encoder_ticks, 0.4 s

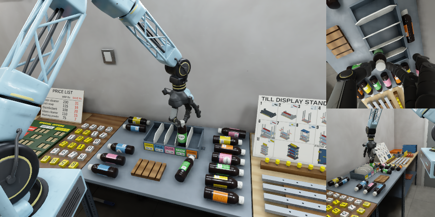R joints 22 40 -16 102 18 36 -9, 637 -384 185, 7 -4 -100, 77 -63 8, 23, tips 0 -24 175, 30 95 176, 0 22 178, -30 94 176. Torso joints 606. Base. Camera -228 -406 717, 88 11 -47, 9 -99 -6
2293,2499,1863,3208,2249,2461,1949,23,0,-24,175,30,95,176,0,22,178,-30,94,176,606,0,0,2048

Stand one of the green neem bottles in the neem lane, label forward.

2295,2489,1859,3201,2243,2479,1948,26,0,-28,175,30,98,175,0,24,178,-30,97,174,606,0,0,2048
